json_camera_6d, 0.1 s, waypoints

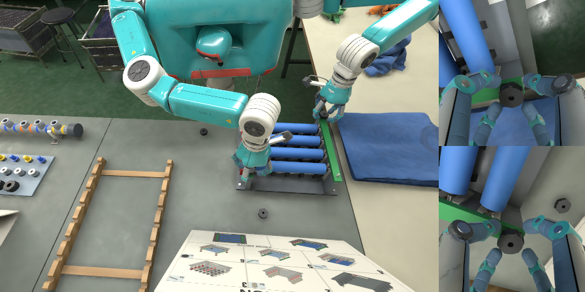R 86 63 607, 3 57 82, -43 75 -50, 38, tips 0 -26 123, 25 0 123, 0 26 123, -26 0 123. L 341 -106 713, 2 57 82, -44 -73 52, 38, tips 0 26 123, 25 0 123, 0 -25 123, -26 0 123. Base. Camera 1417, -3 -56 -83
{"right": {"position": [0.086, 0.063, 0.607], "rotation": [0.901, 0.341, -0.269, -0.433, 0.747, -0.504], "gripper": 0.038, "thumb": [0.000, -0.026, 0.123], "index": [0.025, 0.000, 0.123], "middle": [0.000, 0.026, 0.123], "ring": [-0.026, 0.000, 0.123]}, "left": {"position": [0.341, -0.106, 0.713], "rotation": [-0.899, 0.370, -0.235, -0.438, -0.734, 0.520], "gripper": 0.038, "thumb": [0.000, 0.026, 0.123], "index": [0.025, 0.000, 0.123], "middle": [0.000, -0.025, 0.123], "ring": [-0.026, 0.000, 0.123]}, "base": [0.000, 0.000, 0.000]}

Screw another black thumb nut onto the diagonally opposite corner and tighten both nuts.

{"right": {"position": [0.086, 0.063, 0.607], "rotation": [0.872, -0.416, 0.258, 0.489, 0.708, -0.509], "gripper": 0.038, "thumb": [0.000, -0.026, 0.123], "index": [0.026, 0.000, 0.123], "middle": [0.000, 0.026, 0.123], "ring": [-0.026, 0.000, 0.123]}, "left": {"position": [0.341, -0.105, 0.712], "rotation": [-0.149, 0.816, -0.558, -0.989, -0.112, 0.101], "gripper": 0.038, "thumb": [0.000, 0.026, 0.123], "index": [0.025, 0.000, 0.123], "middle": [0.000, -0.027, 0.123], "ring": [-0.025, 0.000, 0.123]}, "base": [0.000, 0.000, 0.000]}
